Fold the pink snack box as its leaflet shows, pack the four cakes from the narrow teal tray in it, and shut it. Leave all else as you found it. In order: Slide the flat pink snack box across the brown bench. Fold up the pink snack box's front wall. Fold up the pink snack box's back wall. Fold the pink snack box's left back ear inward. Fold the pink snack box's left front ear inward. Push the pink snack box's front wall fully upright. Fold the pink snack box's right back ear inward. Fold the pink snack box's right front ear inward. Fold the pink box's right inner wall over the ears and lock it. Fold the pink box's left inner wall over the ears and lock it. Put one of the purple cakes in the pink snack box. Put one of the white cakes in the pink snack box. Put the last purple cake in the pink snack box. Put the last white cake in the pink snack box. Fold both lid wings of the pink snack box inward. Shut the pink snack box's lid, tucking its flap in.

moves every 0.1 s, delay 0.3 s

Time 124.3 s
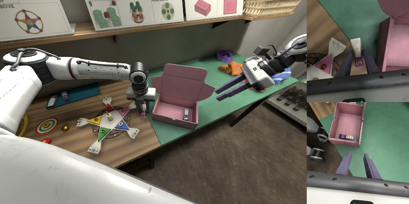C549 R578584336450586512527502596040e617524253 L487616336500600509600500491030e414535316 E518549

L500499500
L500494500
L501486500
L502471500
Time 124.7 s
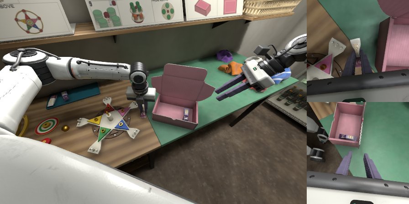C549 R578584336450586512527502596040e617524253 L487616336500600509600500491016e414535316 E518549

L504459500500501500503
L513458500500504500500e510478503
L524464500500508500500e520481506
L535477499500510500500e533490509
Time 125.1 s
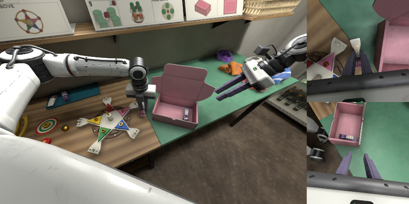C549 R578584336450586512528502596040e617524253 L487609336501600509600500491015e414533316 E518549

L544490498500510500500e541496510
L547498495500507500500e544498508
L547500493500505500500e544499505
L547501492e544500502
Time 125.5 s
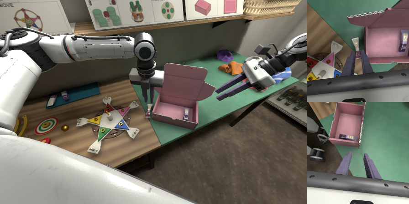C549 R578583336450586512528502596040e617524253 L498593336502600509598500481018e422525318 E518549

L547502491e543500499
L545507492
L541511493
L525509496
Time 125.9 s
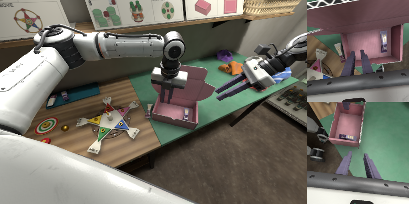C549 R578583336450586512528502596040e617524253 L516592334502600508596501473018e443524320 E518549

hold
hold
L499500500
L497499500500500499511
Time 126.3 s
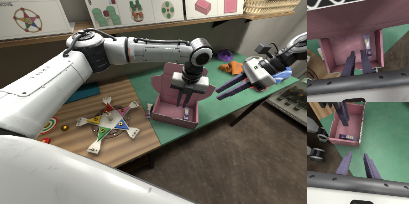C549 R578583336450586512528502596040e617524253 L535595330501600508596501473018e459526319 E518549

L480495503499498498500
L461492505499496497500
L452492507499495497500e448497504
L452495507498495497500e448498500
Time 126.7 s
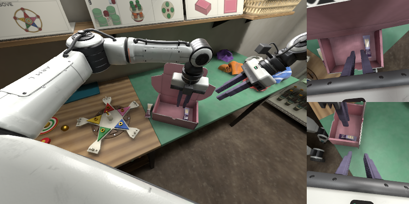C549 R578583336450586512528502596040e617524253 L535595330502600508596500473018e458526319 E518549

L453498508498495497500e448500496
L452501508498495497500e449502492
L454506507498495497500
L459515505499496498500
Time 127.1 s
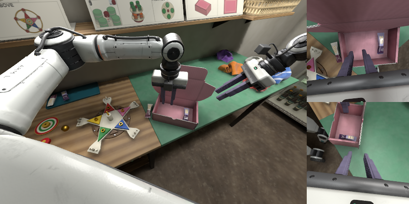C549 R578583336450586512527502596040e617524253 L516593333507599507598495480029e436526320 E518549

L475530503
L490539500
L498527499
hold
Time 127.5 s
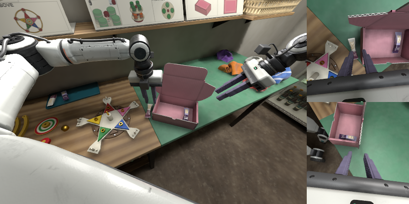C549 R578583336450586512527502596040e618524253 L496596336512599506599489487029e415528316 E518549

L500500500
hold
L501502500
L502510500
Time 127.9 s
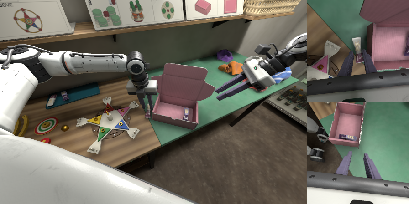C549 R578583336450586512528502596040e617524253 L493607336511599506599490487029e413533315 E518549

L502518500
L503518500
L503515500
L501508500
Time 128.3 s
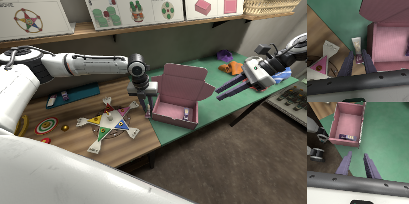C549 R578583336450586512528502596040e617524253 L493610336511599506599490487029e413534315 E518549

hold
L500501500500500500484
hold
hold
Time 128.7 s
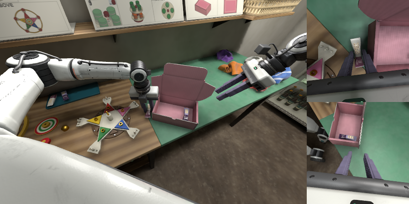C549 R578583336450586512528502596040e617524253 L494615336511599506599490487029e415537316 E518549

hold
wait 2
L500499500
L499495500
L498490500e499492500
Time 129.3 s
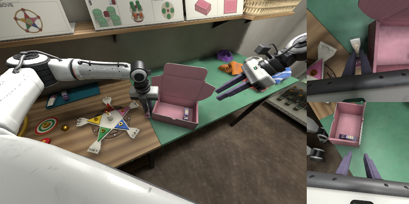C549 R578583336450586512527502596040e617524253 L494615336511599506599490487014e415537316 E518549

L498482500
L498474500
L499465501500501501500
L505460501500503502500
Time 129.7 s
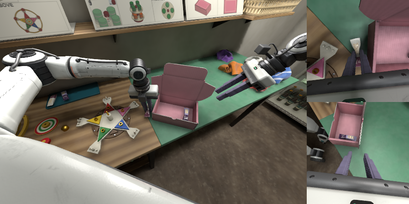C549 R578583336450586512527502596040e617524253 L494612336511599506599490487014e414536315 E518549

L521468500500506504500
L537480498501508506500e547485513
L545491497501508506500e553487511
L547498495501506505500
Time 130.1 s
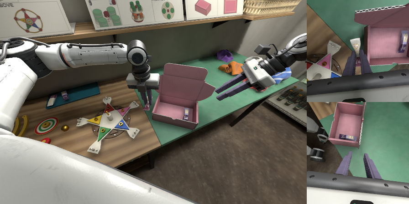C549 R578583336450586512527502596040e618524253 L496596336509599506598492484014e415530316 E518549

L547502493501504502500
L546506491
L542514491
L536522492
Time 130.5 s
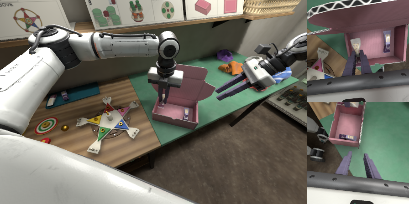C549 R578583336450586512528502596040e617524253 L515593335501600506596500473014e437524320 E518549

L523533495
L511539498e512519498
L503534500e505515499
L500522500500500500514e502509499
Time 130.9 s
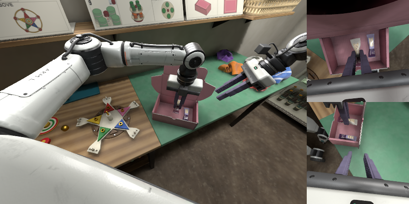C549 R578583336450586512528502596040e617524253 L533600331501600506596500473014e456528320 E518549

L500511500
hold
hold
hold
